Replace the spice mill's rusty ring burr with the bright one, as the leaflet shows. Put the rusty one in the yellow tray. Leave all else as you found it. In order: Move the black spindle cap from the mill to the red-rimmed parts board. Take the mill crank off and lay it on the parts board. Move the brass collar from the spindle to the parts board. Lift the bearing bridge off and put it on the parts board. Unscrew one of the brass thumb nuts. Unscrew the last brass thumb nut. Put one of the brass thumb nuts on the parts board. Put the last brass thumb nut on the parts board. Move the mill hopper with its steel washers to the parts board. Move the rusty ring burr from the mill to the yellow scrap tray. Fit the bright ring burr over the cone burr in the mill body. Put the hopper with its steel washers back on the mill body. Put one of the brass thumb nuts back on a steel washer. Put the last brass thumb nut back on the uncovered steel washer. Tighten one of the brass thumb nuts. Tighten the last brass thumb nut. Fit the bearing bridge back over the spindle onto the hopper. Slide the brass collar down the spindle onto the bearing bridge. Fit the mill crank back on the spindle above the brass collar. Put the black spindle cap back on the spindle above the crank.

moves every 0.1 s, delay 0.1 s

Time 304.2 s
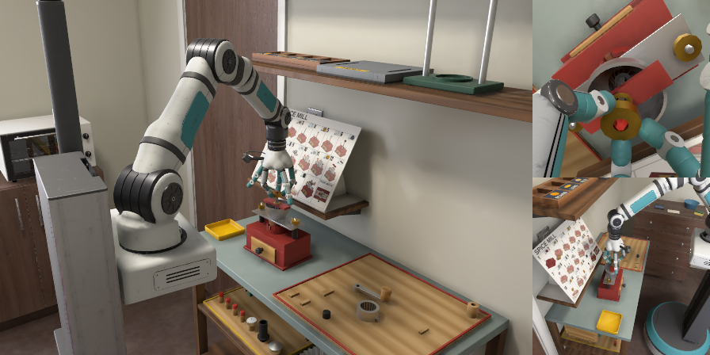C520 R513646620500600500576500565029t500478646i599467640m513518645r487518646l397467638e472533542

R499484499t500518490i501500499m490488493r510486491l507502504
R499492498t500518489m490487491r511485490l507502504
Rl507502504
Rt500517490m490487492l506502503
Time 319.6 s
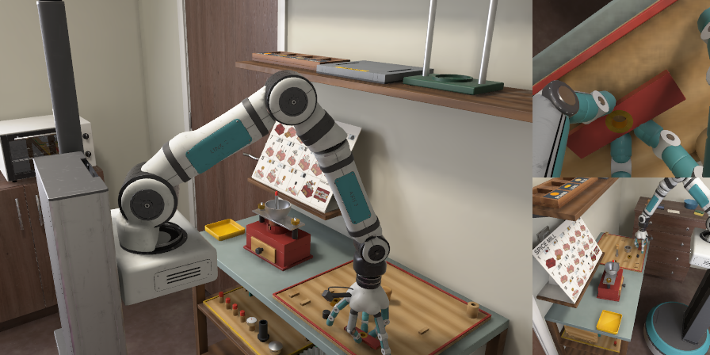C520 R566697503500600500577500564023t500479646i589471645m511515645r489515646l404469642e516546496

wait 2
Rt500512494m499494497r501493497
R499500499t500501500m500499500r500499500
Rt500499500m501500500r499500500
R499499500m501500500r499500500
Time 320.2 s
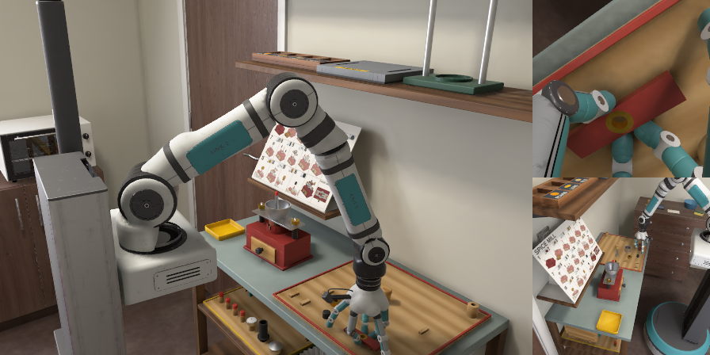C520 R566698503500600500577500564026t500477647i589471645m511516646r489516646l404469642e517547496

Rt500499500m502500500r498500500
R499496499m502501500r498501500
R499486500500499500500t500496499i502499499m504504500r496504500l499500499
R498476502500497500500t500491499i512496494m507509500r493509500l491497494
R494476508500494500500t500488499i513495492m508511500r492511500l490497493
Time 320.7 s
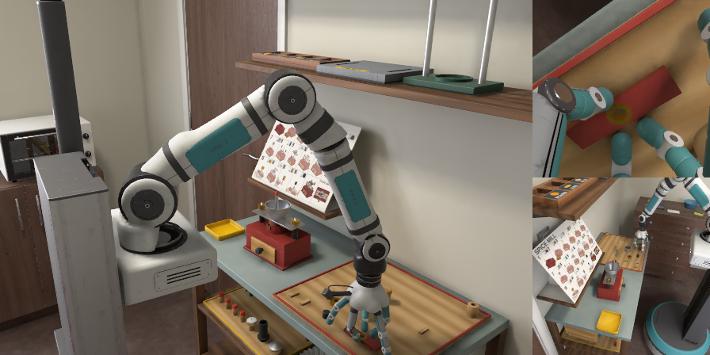C520 R566693504500600500575500566035t500473646i592470644m515520646r486520646l402468641e514543496

R490480516500492500500t500488500i513496492m508511501r492511501l490497493
R486483527500489500500t500489501i511496492m507510501r492510501l495498496
R482483536500487500500t500489501i511496491m507510501r493510501l496499497
R478483541500486500500t500489500m507510500r492510500l496499496
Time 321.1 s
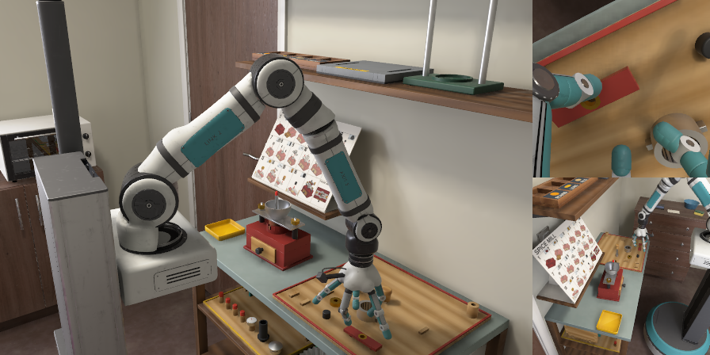C520 R561686513500600500566500575061t500460647i607465635m523530646r478531647l393465635e509538500

R476482543500485500500t500489500i504499496m507510500r493510500l496499496
R476481544500485501500t500489500i504499496m507510500r493510500
R477481544501485501500t500489500i503499498m507510500r493510500
R477481544501485500500t500488500m507510500r493510500
